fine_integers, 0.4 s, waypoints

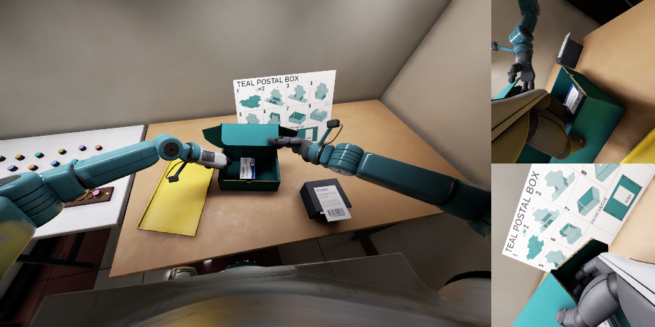R 496 -133 1022, 33 94 0, 69 -24 -68, 34, tips 14 22 124, 21 72 126, 4 71 125. L 486 46 902, 36 -16 -92, 17 98 -10, 4, tips 16 -36 124, 22 -54 126, 5 -55 125. Base. Head -6 54. Camera 120 -7 1416, 59 -6 -81, -10 -99 0
49627,-13309,102184,-15955,-3979,-9033,3439,1433,2232,12414,2061,7215,12564,415,7127,12531,48586,4617,90213,2129,27416,-1861,357,1571,-3551,12415,2227,-5367,12571,493,-5451,12543,0,0,0,-1008,9406

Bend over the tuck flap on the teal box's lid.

50597,-13487,104565,-16003,-3923,-8993,3081,1369,2589,12334,2064,7261,12542,415,7158,12460,48458,4732,89891,2194,27469,-1821,533,1556,-3452,12414,2224,-5530,12589,493,-5558,12545,-3,-1,0,-1014,9411
